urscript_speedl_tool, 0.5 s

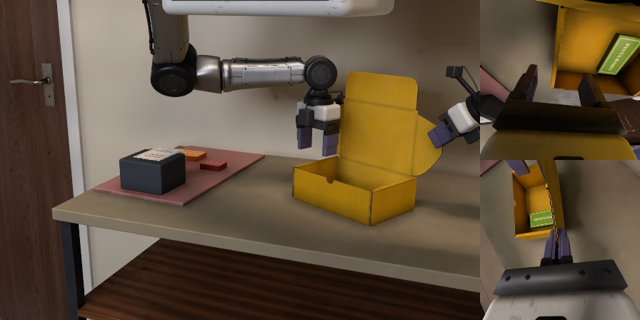R 411 277 1141, -50 64 58, 77 2 64, 2. L 180 333 1283, 0 100 0, 60 0 -80, 71. Base. Camera 451, 0 27 96, 100 0 0

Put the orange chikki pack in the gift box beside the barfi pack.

speedl(in_tool([0.000, 0.000, 0.000, 0.00, 0.00, 0.00]), a=5) # right
rq_move(254) # right
speedl(in_tool([-0.056, -0.259, -0.002, 0.00, 0.00, 0.64]), a=5) # left
rq_move(62) # left
set_base([0.000, 0.000, 0.000])
